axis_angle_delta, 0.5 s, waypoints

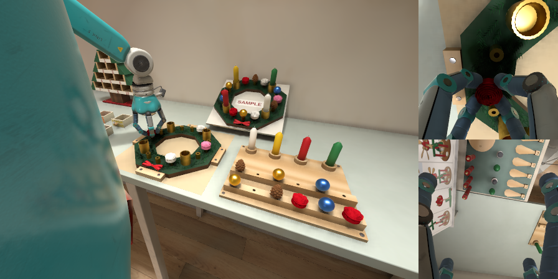R 520 -255 407, 0 0 -100, 0 100 0, 126, tips 0 -73 123, 72 0 123, 0 72 123, -72 0 123. L 251 618 34, 0 0 -100, 98 -19 0, 22, tips 0 18 122, 17 0 123, 0 -18 123, -18 0 122. Base. Head 57 31. Camera 126 75 315, 47 72 -51, 83 -55 0

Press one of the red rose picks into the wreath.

right position: 0.0 -0.1 -0.1; thumb: 0.0 0.0 0.0; index: 0.0 0.0 0.0; middle: 0.0 0.0 0.0
left position: 0.0 0.0 -0.6; rotation: 0.83 -0.56 -0.08 0.2; gripper: 0.8; thumb: 0.0 -1.0 -0.5; index: -1.5 0.0 -0.7; middle: 0.0 1.5 -0.8; ring: 1.4 0.0 -0.7
base: 0.0 0.0 0.0
head: -0.1 0.0
